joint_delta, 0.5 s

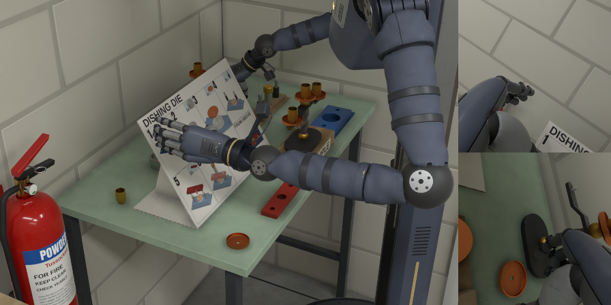R joints -33 38 11 98 33 -30 -17, 343 -485 49, 7 -30 -95, 98 22 0, 49, tips 15 3 125, 15 90 125, 6 44 74, -10 40 66, -22 39 59. L joints -9 41 -23 113 19 7 82, 476 133 303, 36 -91 -18, -90 -29 -32, 96, tips 15 12 123, 21 -106 124, 4 -106 125, -13 -107 122, -28 -104 102. Torso joints 943. Base. Camera 447 1399 989, -4 -86 -51, -100 6 -2

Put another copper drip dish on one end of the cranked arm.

R532488461433498547482500t500500499i500500500m500500499r500500500l500500500 L499500501500500500500500 B500500500
